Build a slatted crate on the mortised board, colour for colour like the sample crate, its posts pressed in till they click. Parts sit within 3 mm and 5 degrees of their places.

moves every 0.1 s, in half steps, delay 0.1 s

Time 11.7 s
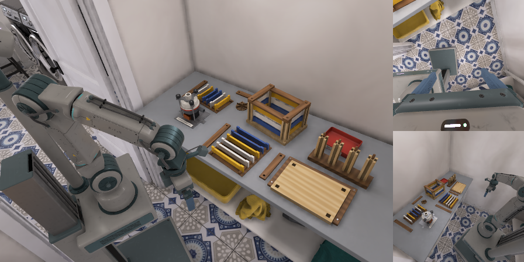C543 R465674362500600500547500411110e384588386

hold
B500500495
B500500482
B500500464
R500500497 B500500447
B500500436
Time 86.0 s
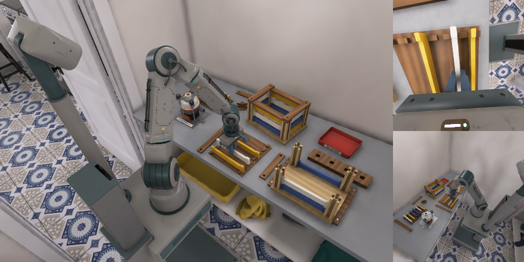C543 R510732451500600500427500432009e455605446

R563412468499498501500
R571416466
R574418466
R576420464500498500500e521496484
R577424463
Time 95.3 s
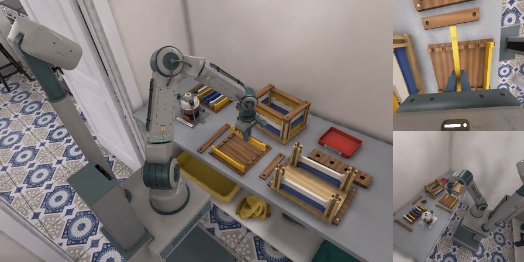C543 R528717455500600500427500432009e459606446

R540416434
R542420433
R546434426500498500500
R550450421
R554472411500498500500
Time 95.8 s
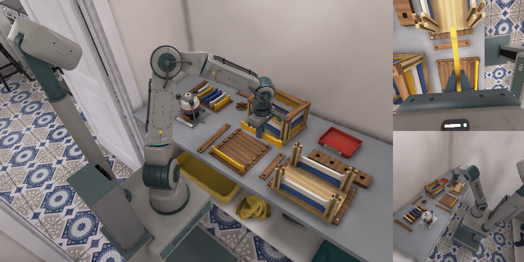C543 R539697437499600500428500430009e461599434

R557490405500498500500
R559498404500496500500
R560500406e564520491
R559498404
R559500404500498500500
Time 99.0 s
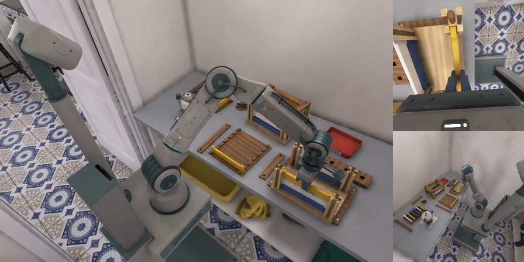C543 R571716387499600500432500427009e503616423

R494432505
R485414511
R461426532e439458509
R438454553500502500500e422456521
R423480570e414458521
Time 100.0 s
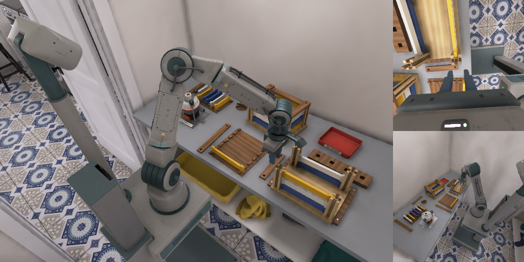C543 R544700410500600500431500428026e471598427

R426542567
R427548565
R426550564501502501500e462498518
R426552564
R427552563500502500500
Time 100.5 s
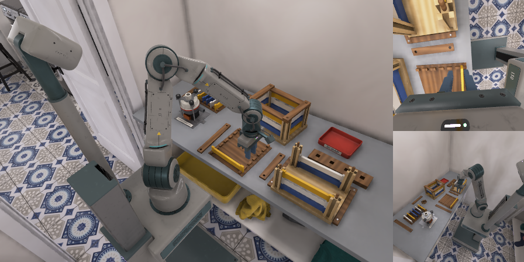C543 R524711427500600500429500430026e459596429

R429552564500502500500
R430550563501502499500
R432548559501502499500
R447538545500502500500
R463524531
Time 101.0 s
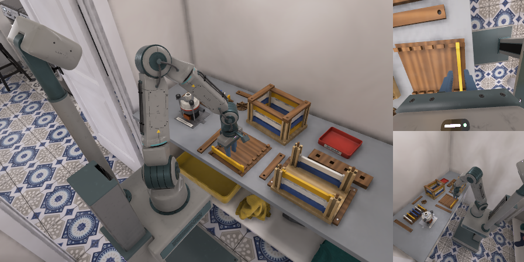C543 R506725442501600499427500431026e451598436

R482512516
hold
hold
hold
hold
hold
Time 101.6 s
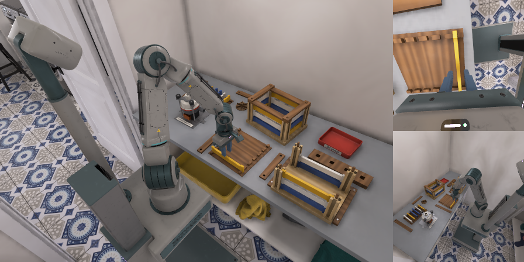C543 R503727445500600499427500431026e449599438

R501510501
R501526501500502500500
R503546500
R501556499
R501548499
R500532500
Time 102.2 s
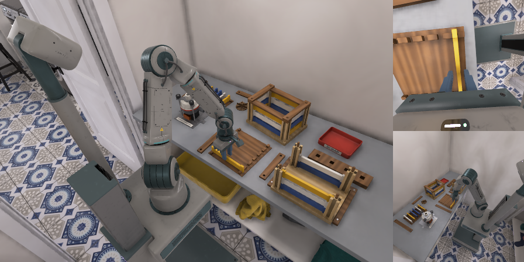C543 R503735445500600499427500432026e455603443

R499516501
hold
hold
R499498499500500500474
hold
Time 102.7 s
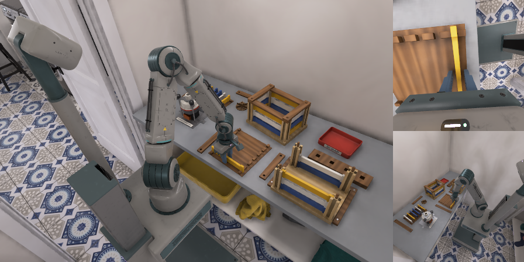C543 R503740445500600499427500432026e458605446

hold
hold
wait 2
R503482500e483494493
R506458497e468484483
R520428493e462470464
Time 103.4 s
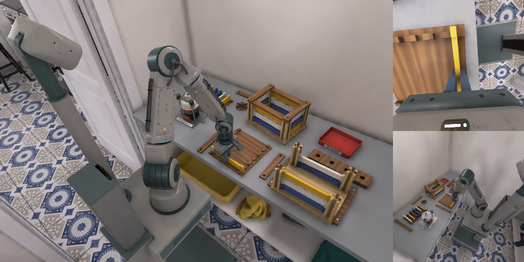C543 R503738445500600499427500432009e457604445

R542406484e467466452
R568398474500498500500e484472452
R582400469
R591402467500498500500
R594404464500498500500
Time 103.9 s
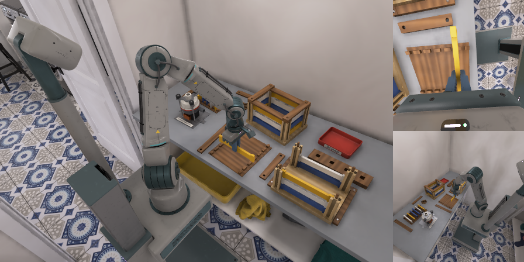C543 R515716441500600500427500431009e451597434

R597410464500496500500
R603422462
R613446461
R620468457500498500500
R624488456500496500500
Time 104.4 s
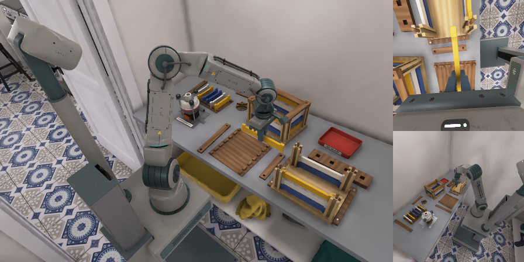C543 R542694432500600500429500430009e463598432

R628496454e611556519
R628500454e613562509
R627502456500498500500e614564492
R624502456501496499500e609566477
R614502459
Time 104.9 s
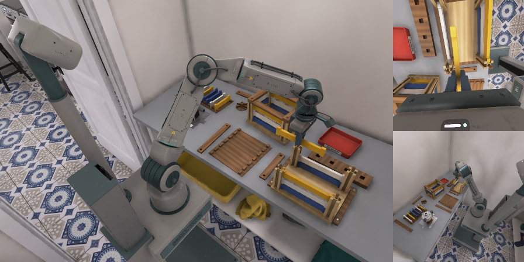C543 R575693420499600500431499428009e492613435

R585502469500498497500
R555500480
R526498493
R508498500
hold
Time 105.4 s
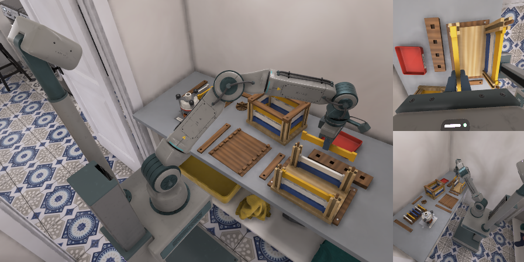C543 R595693413500600500432500427009e509624428

hold
R500528500497498497500
R500556500495498494500
R500566500493500495500
R500552500
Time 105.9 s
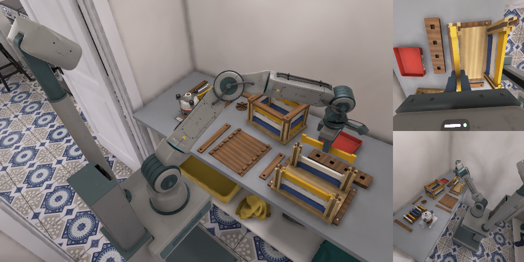C543 R595699413502600499432500426009e509625430

R499532501
R497518503503500500500
R499518501505500503500
R500528500505500506500
R500540500
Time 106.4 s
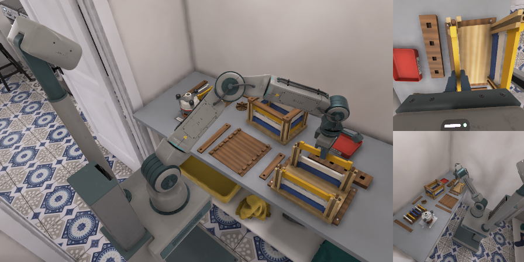C543 R594707413502600499432500427009e510628431

R500542500501500501500
R500534500
R500524500
R500512500
hold
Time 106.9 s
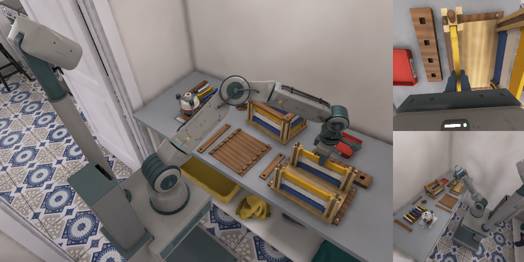C543 R595716413500600500432500427009e513631431

hold
R500504500500500500517
R500498500
R500480500e497498503
R500456500
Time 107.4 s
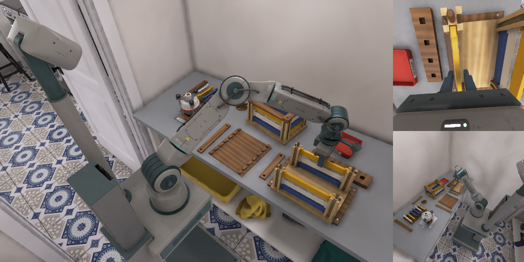C543 R595717413500600500432500427026e513631431

R499426501
R499408499
R499416499
R499442499
R501472501500498500500
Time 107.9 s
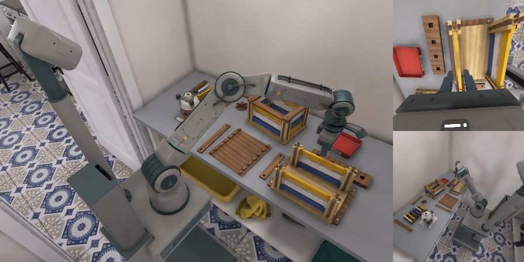C543 R594699413500600500432500427026e509626429

hold
R500498500
R500500500
B501500500
B509500500
B524500500
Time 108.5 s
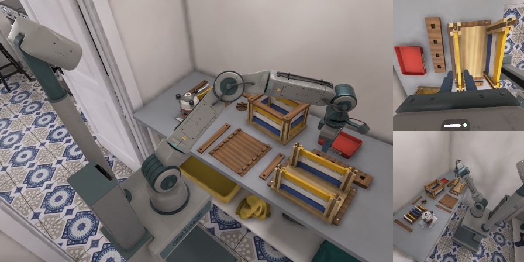C543 R595695413500600500433500426026e509624428

B540500500
B551500500
B554500500
B549500500
B536500500
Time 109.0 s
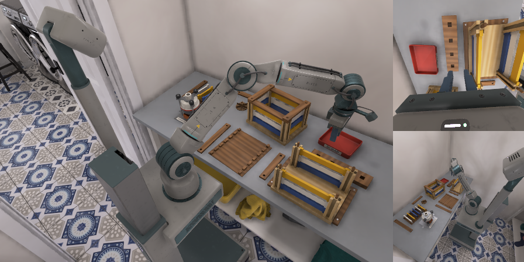C543 R608695428500600500433500426026e523624443

B520500500
hold
hold
hold
hold
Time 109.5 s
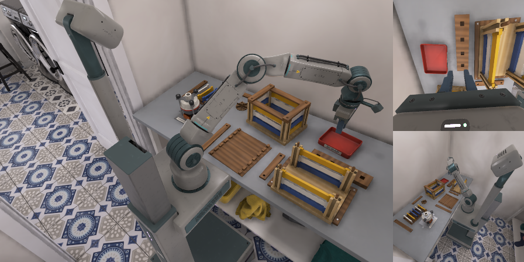C543 R615695435500600500433500426026e530625450

hold
hold
R499500501
R489500512500496500500
R473500527500490500500
R450502553500482500500
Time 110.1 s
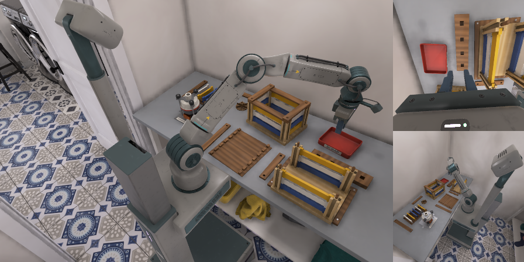C543 R615695436500600500433500425026e529624451

R431502573500476500500
R417502588500470500500
R413502592500468500500
R411504593499468501500e420464531
R410504594499468501500e425470527
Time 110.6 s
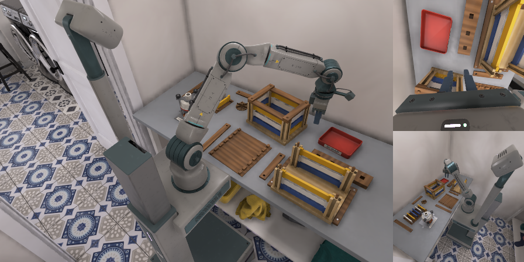C543 R597696455501600500452501412026e512613458

R410504594500468500500e428472519
R411502593501468501500
R413502592500468500500
R413504594500468500500
R411504596499468501500
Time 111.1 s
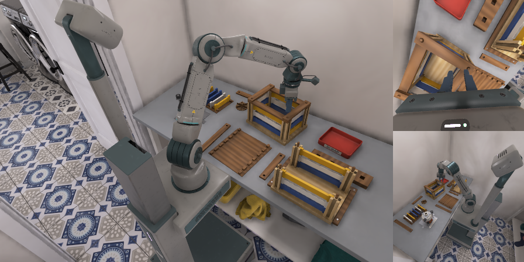C543 R573697479501600500479500402026e493606463

R411504593500468503500
R413504594501468501500e451494512
R411504593500468500500
R410504594500468500500
R411508593500468500500
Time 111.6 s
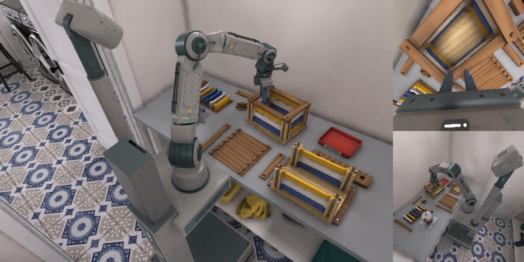C543 R550698504500600500508500400026e479603465

R414520590500468500500
R417534590500468500500
R420548588501468501500e474528542
R425562581501468501500
R426570577500468500500
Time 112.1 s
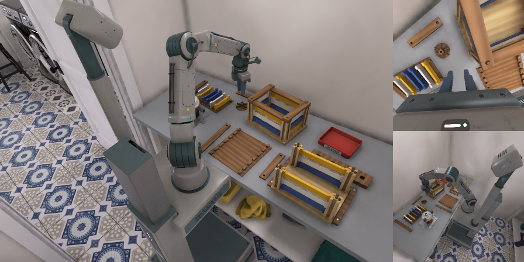C543 R527705527500600500537500407026e471607472

R428574575500468500500
R431572573500470500500
R437566567501472501500
R453548550501480501500
R471530531500486500500
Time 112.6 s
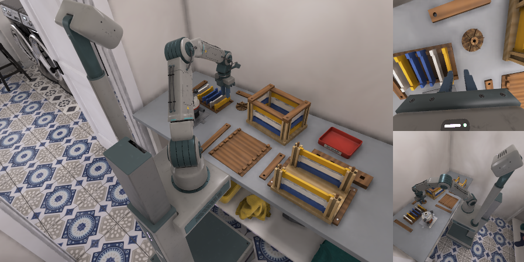C543 R509723546500600499561499421026e467619485

R486514515
hold
hold
hold
hold
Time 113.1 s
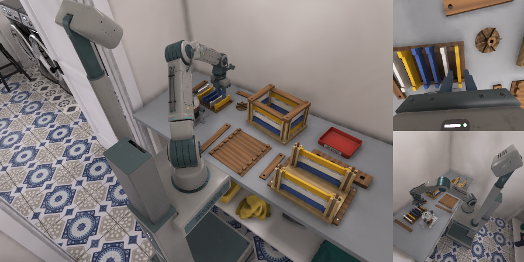C543 R505727551500600499566499425026e466622488

hold
R500498497
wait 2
R501500499
hold
R501502499
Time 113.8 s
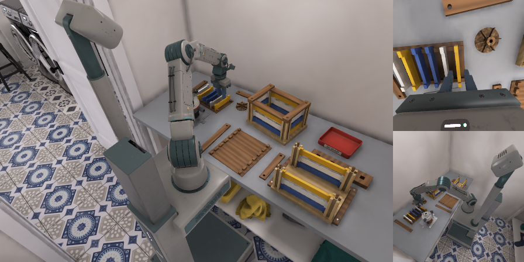C543 R505727550500600499566499425026e466622487

R500512500503500500500
R501524501
R501542501
R503552503
R501546501
